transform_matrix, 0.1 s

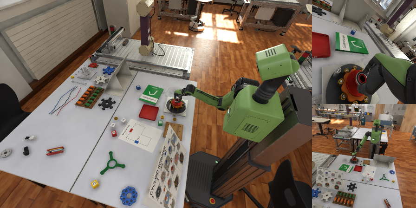R 461 -334 817, -1 0 -100, 76 -65 -1, 25, tips 15 19 124, 15 75 125, 7 44 63, -10 42 56. Base. Camera 336 625 1789, 22 -64 -74, -93 -35 3
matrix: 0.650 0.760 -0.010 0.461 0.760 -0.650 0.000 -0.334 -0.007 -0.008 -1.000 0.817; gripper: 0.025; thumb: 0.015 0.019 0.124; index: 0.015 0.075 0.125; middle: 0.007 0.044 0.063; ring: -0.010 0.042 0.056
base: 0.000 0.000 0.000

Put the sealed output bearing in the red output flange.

matrix: 0.639 0.769 -0.010 0.461 0.769 -0.639 0.000 -0.335 -0.006 -0.008 -1.000 0.806; gripper: 0.010; thumb: 0.015 0.030 0.122; index: 0.016 0.064 0.123
